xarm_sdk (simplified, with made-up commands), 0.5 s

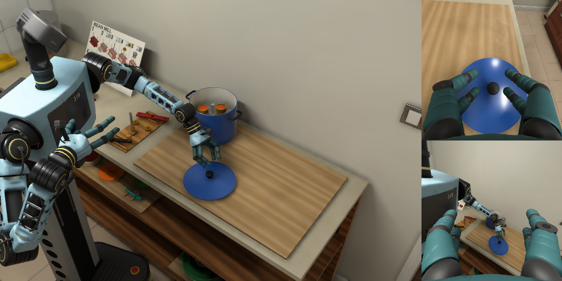R 296 -118 591, -7 99 -10, 96 10 27, 112, tips 19 -66 131, 19 66 131, -19 66 131, -19 -66 131. L 489 312 133, 61 -29 -73, -36 -93 7, 42, tips 19 29 131, 19 -29 131, -19 -29 131, -19 29 131. Base. Camera 934 -869 1363, -26 70 -66, 94 35 0
right.set_servo_cartesian([295.8, -118.5, 591.4, 110.2, -73.1, 164.9])
right.set_gripper_position(850)
right.move_thumb(18.6, -65.8, 131.2)
right.move_index(18.6, 65.7, 131.2)
right.move_middle(-18.6, 65.7, 131.2)
right.move_ring(-18.6, -65.7, 131.2)
left.set_servo_cartesian([489.2, 312.5, 133.1, 174.5, -42.4, -17.6])
left.set_gripper_position(321)
left.move_thumb(19.1, 29.1, 130.6)
left.move_index(18.6, -29.2, 131.1)
left.move_middle(-18.6, -29.4, 130.7)
left.move_ring(-18.6, 29.1, 131.0)
base.move(0.0, 0.0, 0.0)

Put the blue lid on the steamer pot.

right.set_servo_cartesian([295.9, -118.8, 591.3, 109.9, -73.0, 165.1])
left.set_servo_cartesian([495.0, 299.2, 124.5, 179.3, -45.0, -24.4])
left.set_gripper_position(322)
left.move_thumb(19.1, 29.0, 130.7)
left.move_index(18.6, -28.8, 131.1)
left.move_middle(-18.6, -29.7, 130.7)
left.move_ring(-18.6, 28.9, 131.1)
base.move(0.2, -0.1, 0.0)
